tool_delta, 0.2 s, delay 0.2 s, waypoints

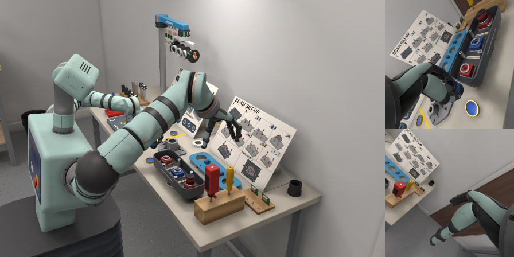R 80 482 870, 0 100 1, 87 0 50, 81, tips 13 -10 103, 18 89 104, 3 90 105. L -170 825 1467, -1 100 0, -100 -1 0, 26, tips 12 -20 104, 17 -58 105, 3 -58 105. Base. Camera 1746, 1 46 89, 100 -1 0

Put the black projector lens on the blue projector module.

R499500500500499500500t500500500i500500500m500500500 L542468488501500500485t504473489i500519494m501511496 B500500500
